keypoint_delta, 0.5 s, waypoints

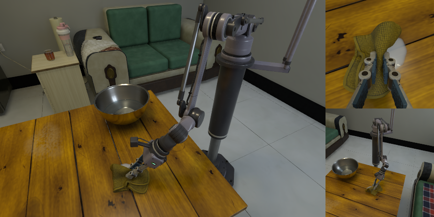R -116 578 395, -68 73 -7, -8 2 100, 9. Camera 1227, 0 60 80, 100 1 0

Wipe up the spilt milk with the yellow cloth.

R454505538496502524503501515
